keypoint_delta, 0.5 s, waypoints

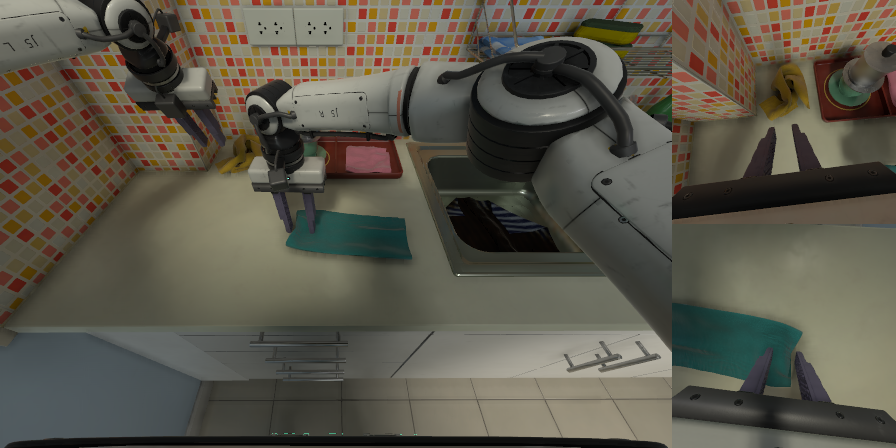R -79 409 354, 4 100 -1, -100 4 7, 41. L -287 288 515, -2 90 43, 100 0 5, 30. Base. Head 0 49. Camera 428, 0 75 66, 100 0 0

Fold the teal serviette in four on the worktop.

R500509499494500501503499500 L500500500501499500501499501 B500500500 E500498
